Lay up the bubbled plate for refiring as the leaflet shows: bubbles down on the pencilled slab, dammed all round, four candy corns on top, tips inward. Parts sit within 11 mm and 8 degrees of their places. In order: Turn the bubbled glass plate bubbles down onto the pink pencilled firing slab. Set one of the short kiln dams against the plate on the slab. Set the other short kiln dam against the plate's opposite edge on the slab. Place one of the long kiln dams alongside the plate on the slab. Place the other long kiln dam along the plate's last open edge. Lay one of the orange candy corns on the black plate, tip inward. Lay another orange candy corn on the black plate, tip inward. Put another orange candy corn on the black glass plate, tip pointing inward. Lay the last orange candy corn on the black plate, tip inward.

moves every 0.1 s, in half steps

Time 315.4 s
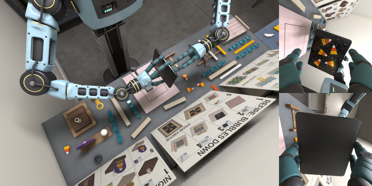C572 R524639322584505553498401513112t519430629i519573627m481569629r481426627e404615298 L543638327418524447498408461110t519562631i519435630m481434630r481568630e585597428

R451532483482500527500 L522498464566482475500t500488500i500514501m500514501r500489501
R445538481481498530500 L522498464563480474500t500489499i500513500m500513500r500487500
R445538481480498531500 L522498464562476473500t500489500i500511500m500512500r500488500
R447536480481498530500 L522498464561474474500t500488500i500511500m500511500r500488500e494428431
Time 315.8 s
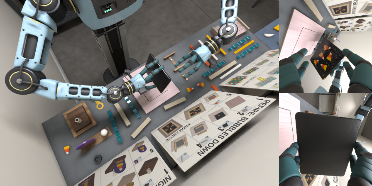C572 R516646319582523552513403522112t519430628i519573627m481569629r481426626e399607297 L547639322428552454493428431081t519547631i519450631m481449631r481553631e586588420

R451534483482498527500 L522498464560470472500t500487500i500512500m500512500r500488500e489424429
R457530486485498523500 L522498464557468471500t500488500i500511500m500512500r500488500
R463524490486498521500 L522498464556466469500t500488500i500511500m500512500r500488500
R468520490489498517500 L520500465553464468500t500495500i500512500m500512500r500488500
